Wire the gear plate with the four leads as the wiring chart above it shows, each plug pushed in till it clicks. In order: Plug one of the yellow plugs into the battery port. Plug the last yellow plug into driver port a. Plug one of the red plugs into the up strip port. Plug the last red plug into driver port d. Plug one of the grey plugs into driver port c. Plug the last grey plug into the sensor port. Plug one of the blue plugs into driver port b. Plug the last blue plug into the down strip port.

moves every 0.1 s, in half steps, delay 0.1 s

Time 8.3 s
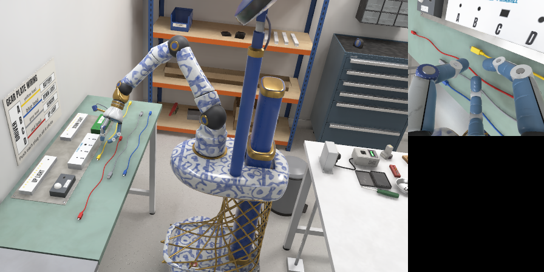C533 R409745599475573436527568568024t500480646i517510646m483510646e486644638

R485528461e476520503
R485530461
R487534462
R492534473
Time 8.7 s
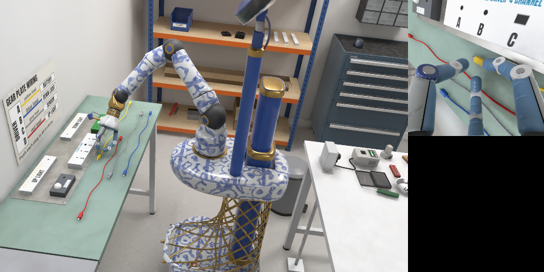C533 R406751590475573436527568568024t500480646i517510646m483510646e480648638

R495530482
R498522492
R501518498
R502512501
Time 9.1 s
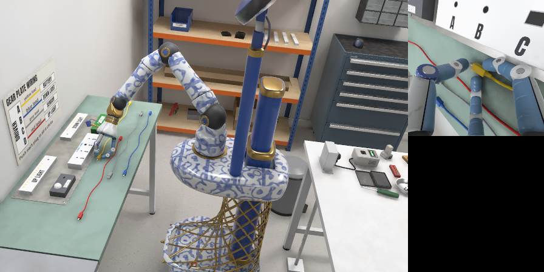C533 R405757587475573436527568568024t500480646i517509646m483510646e476653638

R500512500t500502501i498501501m501501501
Rt500504500i497501501m503501501
R499510497t500505500i497502501
Rt500505500i496502501m504502501
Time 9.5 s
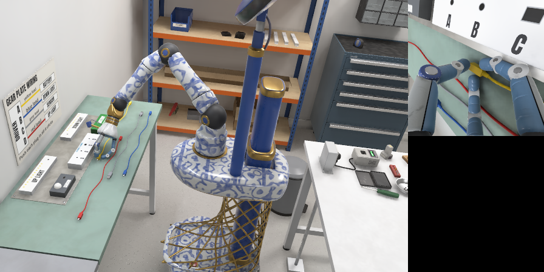C533 R405758587474573437527568568018t500482647i515505645m484505645e476654639

R499510497t500505500
Rt500505500i496503502m503503502
R499510497t500501499i499505501m500505501
Rt500507496i491500496m509500496
R499512497t500515491i483496490m517496490
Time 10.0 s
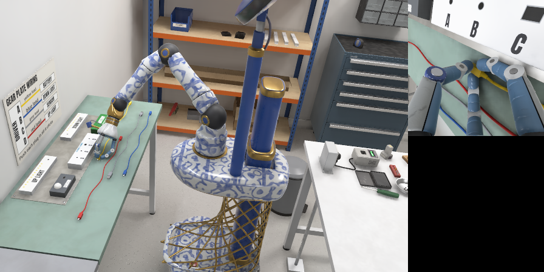C533 R405759587474573436527569568011t500486647i513502646m487502645e475654639

Rt500519489i478493486m522493487
Ri479494488
R498498499
R500488500
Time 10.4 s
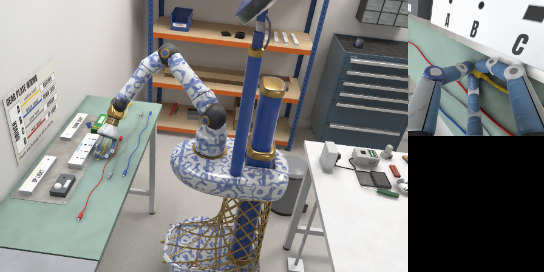C533 R405759587475573436527569568008t500488645i511501644m488502644e475654639

R500476500t500516491i481493488
R500468500t500509495i480491487m523491485
R500466500
R500468500
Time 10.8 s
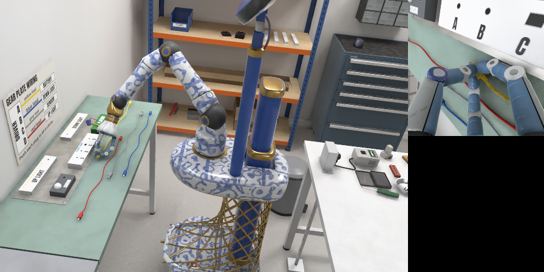C533 R405755587475573437527568568003t500495642i510503644m488503645e477651637

R500478500
Rt500507496i479491486m524492484
hold
hold
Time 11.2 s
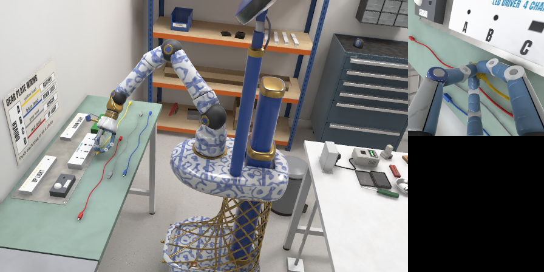C533 R405750587475573437527568568003t500494643i510503644m488503644e479648636

R502476508t500508496i477490484m526491482
R502454518502500501500t500509495i476490483m528491481
R505452522504496508500i475490482m528491480
R503460524509490518500
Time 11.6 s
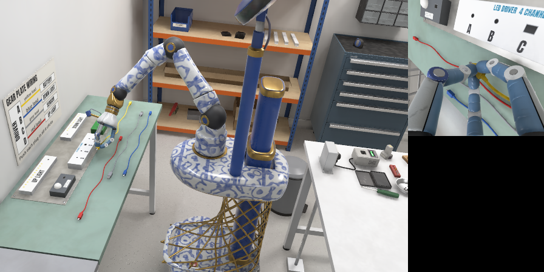C533 R406743590473573438524568569003t500494643i510503644m488503644e483643634

R504466527515484529500
R505470529520482535500
R504474534523480537500m529491480e545482515
R506476538528478538500e547486516
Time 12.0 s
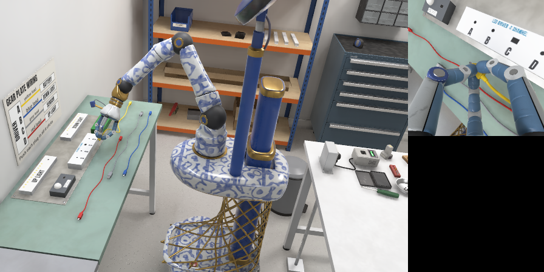C533 R406736597463574444499560580003t500494643i510503644m488503644e492639636

R506480542529478536500
R506482542532476535500t499508496i474490481m529492479
R506486545534476532500
R506488545535478530500
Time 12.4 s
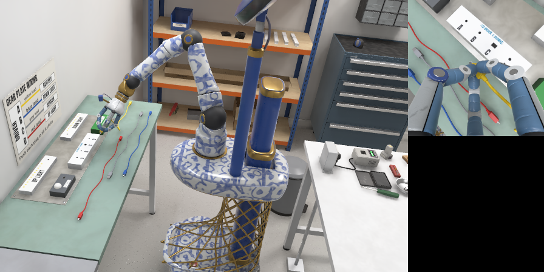C533 R407733606452575455471535589003t500494643i510503644m488503644e501636638

R505490544536478529500
R502490544538478525500
R499492545541476522500t499507496i474491481m530492478
R497492544542476520500
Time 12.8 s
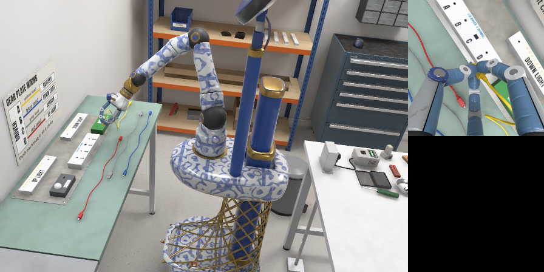C533 R407731617444576467451501587003t500494643i510503644m488503644e507634639

R493494543543478519500
R488496543544476517500t499506497i473491481
R482498541544476513500t499506497m530493478
R478500541546478511500t499506497i473491480
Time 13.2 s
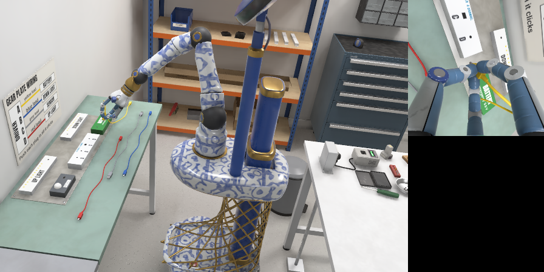C533 R405730625439577480439471574003t500494643i510503644m488503644e509633638

R472502534545476508500t499506497
R469506532546476507500t499506497
R468512529547478502500t499505497
R469518525543478500500t499505498m531493478
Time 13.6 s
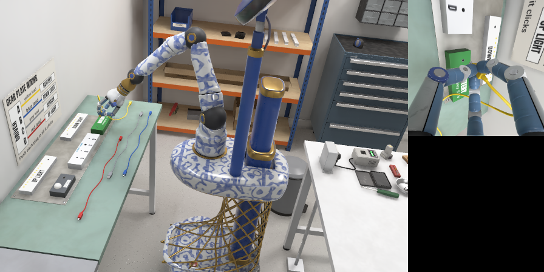C533 R399731634437577494430446547003t500494643i510503644m489503644e503632633

R476522518540480498500t499505498
R482528512533484498500t499505498i472491480
R487534506520490499500t499505498
R491538503508498498500t499504498
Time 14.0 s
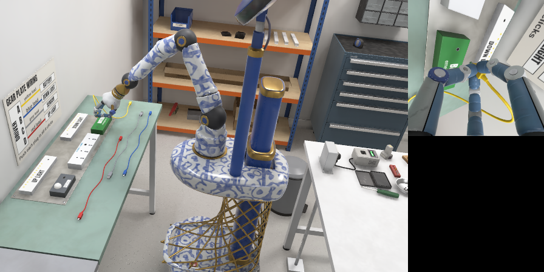C533 R394736637437578506425438521003t500494643i510503644m489504644e493633625

R495526504t499504498i472491479
Rt499504498m531493477
Rt499504498
Rt499504498
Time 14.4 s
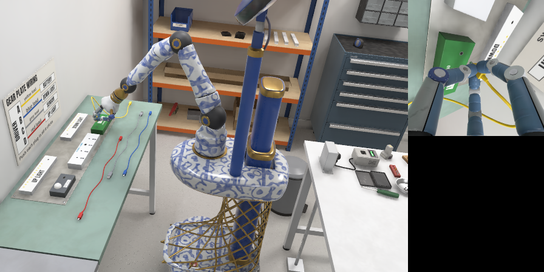C533 R393741638438578507424438520003t500494643i510503644m489504644e488635624

Rt499503498
R501500498500498500500t499503498
R503506499497492498500t499503498
R502512501496486495500t499504499
R502514504496484495500t499504499
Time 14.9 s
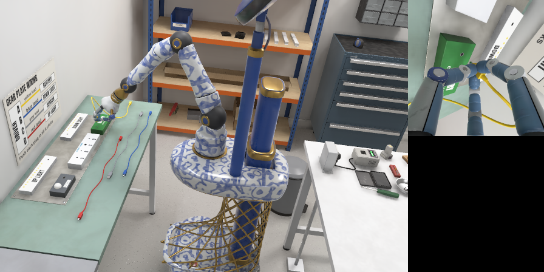C533 R393742638439579504423439518003t500494643i510503644m489503644e489636629

R502514501496484495500t499504499
R502508501495490497500t499503498
Rt499503498
R500500500t499503498
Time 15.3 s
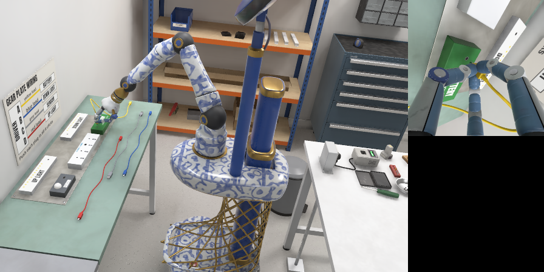C533 R394744638441581497420442512003t500494644i510503644m489504644e491639635

Rt499503499i471492479
Rt499504499i470491477m534492473
R500508500502498501500t499504499i469490476m535491472
R502514501502498504500t499504498m534492473
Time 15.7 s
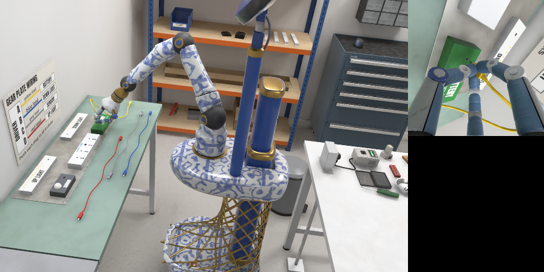C533 R393744638441581496420442512003t500494644i510503644m489503644e491640636

R502514501502498504500t499504498i469491476
R500512500t499504498
R500510500t499504498
R500508500t499504498
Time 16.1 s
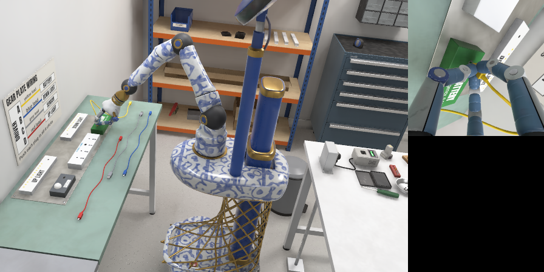C533 R393748638440580496421440510003t500494643i510503644m489504644e490641637

R501506498t499504498i470491477
Rt499504498i470492477m533492473
Rt499504498
Rt499503498
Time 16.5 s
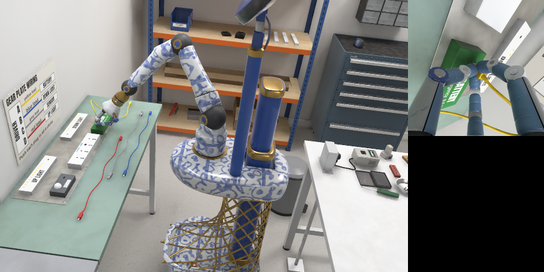C533 R393748638439579497421440510003t500494643i510503644m489504644e489642638

Rt499503498
R501504498t499503499
R501508498t499503499m533491474
Rt499503499
Rt499503499
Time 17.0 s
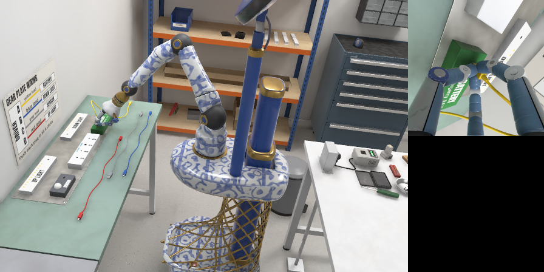C533 R394749638439579497421440510003t500494643i510503644m489504644e489642638

Rt499503499
Rt499503499i469493477
Rt499503499i468492476m533490473
R498508499t499503498m534490472
R498512499t499503498
R498516499t499503499i468493476
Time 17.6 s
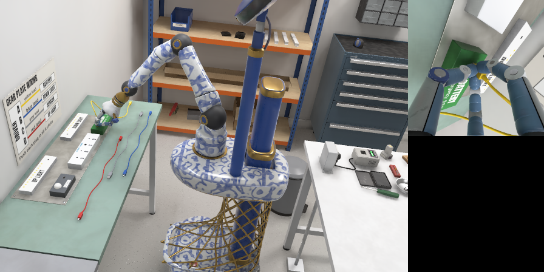C533 R393749638439579497421440510003t500495643i510503644m489504644e489642638

R498520499t499503499
Rt499503499
Rt499503499
Rt499502499
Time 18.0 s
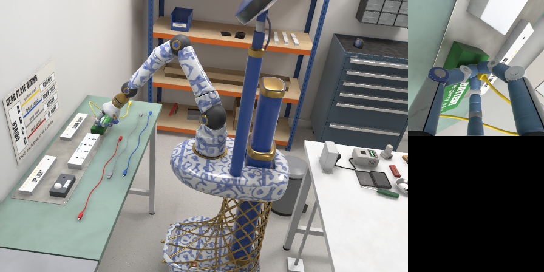C533 R393750638439579497421440510003t500495643i510504644m489505644e488643638

Rt499502499
Rt499502499m534489473
R500502500i469493477m533490474
R500494500t499501500m532490475
R500494500t499501500i470493478
Rt499502499
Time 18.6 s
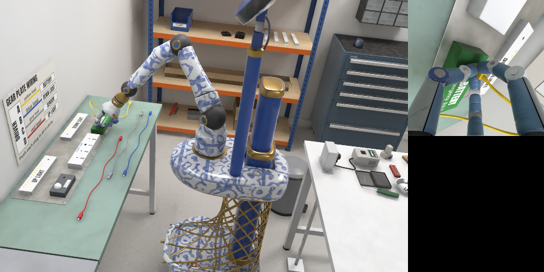C533 R393750638440580496420440510003t500494643i510504644m488504644e488643638

Rt499502499i470494479m532491476
Rt499502499i471494479m531491476
Ri478492485m523490483
R502500501t500501500i491498496m509498496
R502502501t500499500i500501500m500501500
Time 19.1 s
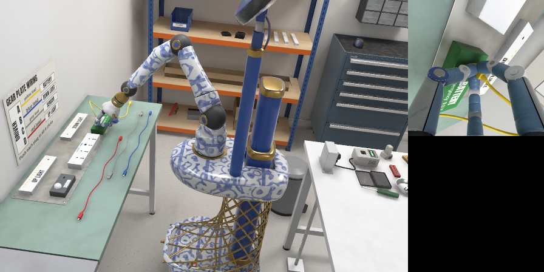C533 R393750638440580496421440510004t500494643i510503644m488503644e488643638

Rt500499500i501501500m499502500
R500502500t500498500i501501500m499501500
Rt500498500
Rt500498500i500501499
R500498500t500498500i501501499m499501499
R507490500t500492501i504504500m495504500
